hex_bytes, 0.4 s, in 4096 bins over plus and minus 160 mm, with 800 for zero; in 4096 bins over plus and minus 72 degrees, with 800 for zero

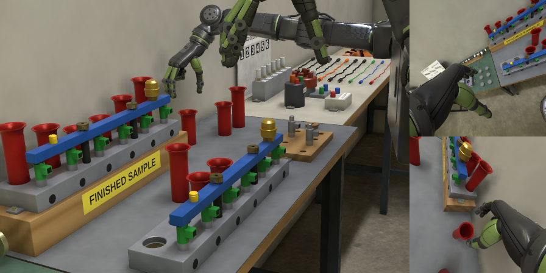R -69 358 1553, 0 100 -2, -88 -1 -47, 69, tips 15 5 125, 24 89 126, 6 89 126, -10 40 66, -22 39 60. L 88 123 718, 0 100 0, 97 0 -24, 96, tips 15 12 123, 21 -106 124, 4 -106 125, -13 -107 122, -28 -104 102. Base. Camera 519, -1 30 95, 100 4 0

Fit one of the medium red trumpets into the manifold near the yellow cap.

7E57FA90E8037F97FD4648008008008008008008008008008008008008008008007FF8047FF800800800000800800800800800800800800800800800800800800800800800800
